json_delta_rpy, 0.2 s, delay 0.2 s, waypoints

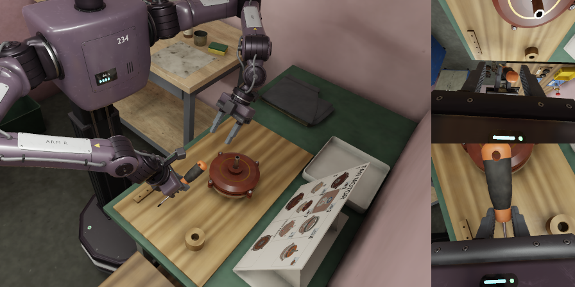R 433 2 148, 6 60 -80, 98 -20 -8, 25. L 419 171 239, 0 -56 -83, 100 -1 0, 55. Base. Camera 865 -371 924, -45 53 -72, 70 71 8

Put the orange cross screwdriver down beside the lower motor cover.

{"right": {"position": {"x": 23.1, "y": 17.9, "z": -18.1}, "rotation": {"roll": -9.0, "pitch": 5.8, "yaw": -20.2}, "grip": 0.00}, "left": {"position": {"x": 0.9, "y": 50.7, "z": -8.7}, "rotation": {"roll": 7.7, "pitch": 0.0, "yaw": 0.1}}, "base": {"forward": 0.1, "left": 0.3, "turn_left": 0.0}}
